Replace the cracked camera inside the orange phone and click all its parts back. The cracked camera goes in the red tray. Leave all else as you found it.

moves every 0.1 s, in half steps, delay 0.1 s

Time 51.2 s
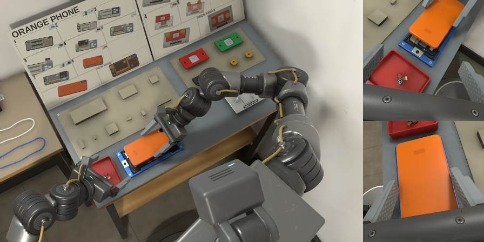C564 R489798371435565460448500585076e596755404 L462782346543564564583500444110e407760251

L500500500
hold
hold
R500506500
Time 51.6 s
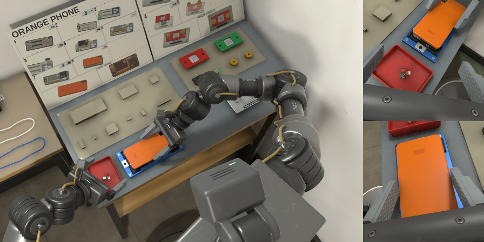C564 R489799370435565460448500585076e596755404 L462782345542564564583500445110e407760251

R502514501
R503516499
R500512500
R500508500
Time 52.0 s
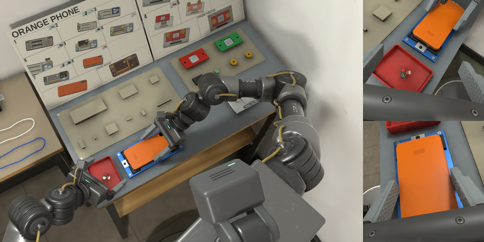C564 R490802370435565460448500585076e596756403 L462782345542564564583500445110e407760251

R500508500
R500510500
R500512500
R500518500
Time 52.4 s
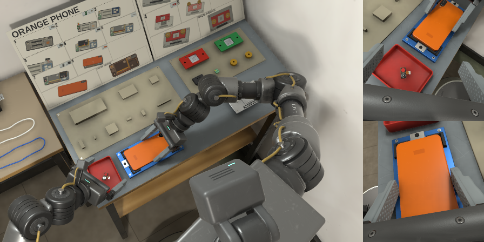C564 R489803370435564460448500585076e596756403 L462782345542564564583500445110e407760251

R500522500
hold
hold
R500512500
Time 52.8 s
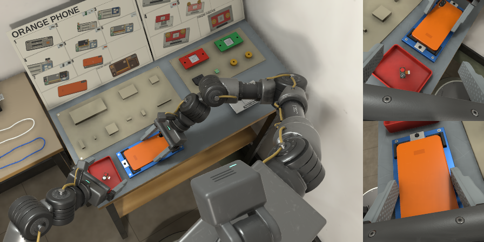C564 R489803370434563459448500585076e597757403 L462782345542564564583500445110e407760251

R500504500
R500500500
R500498500
R500496500
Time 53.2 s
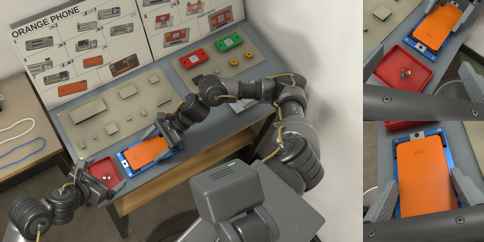C564 R489803370435564460448500585076e596757403 L461782345542564564583500445110e407760251

hold
hold
R500496500500500500516
hold
hold
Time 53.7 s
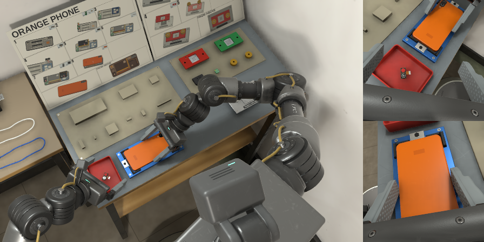C564 R489803370435564460448500585081e596757403 L461782345542564564583500445110e407760251

hold
hold
hold
R502486501
R501460498500502500500
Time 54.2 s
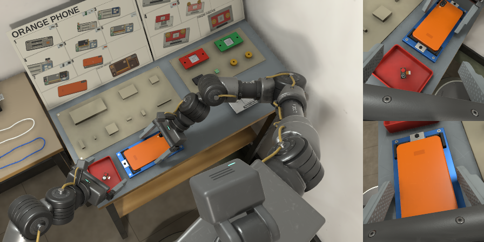C564 R489802370435564460448500585092e596756403 L462782345542564564583500445110e407760251

R504430500500504500518
R510406502500506500500
R532402508500508500500
R564422514500508500500
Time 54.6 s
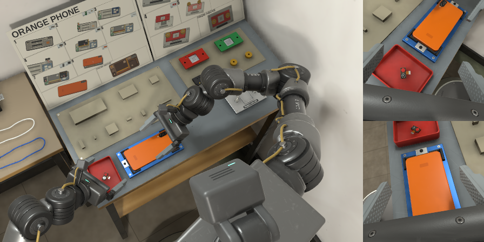C564 R492785371433565463451500587110e599747408 L461782345542564564583500445110e407760251

R584450519500508500500
R584478519499506502500
R562496513
R530502507
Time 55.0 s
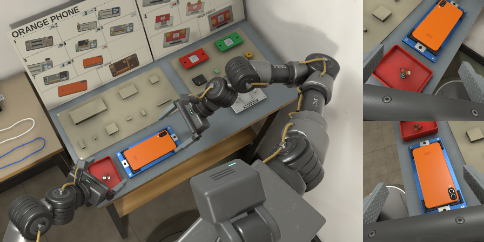C564 R508779374431564466456500590110e617736405 L462782345542564564583500445110e407760251

hold
hold
R500500500
hold
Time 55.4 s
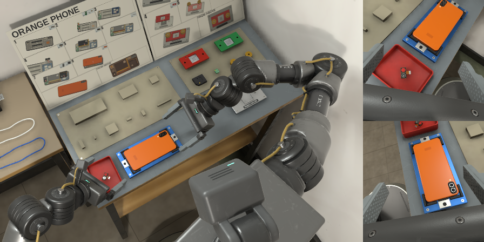C564 R508779375431564466455500589110e618735405 L461782345542564564583500445110e407760251

hold
hold
hold
hold
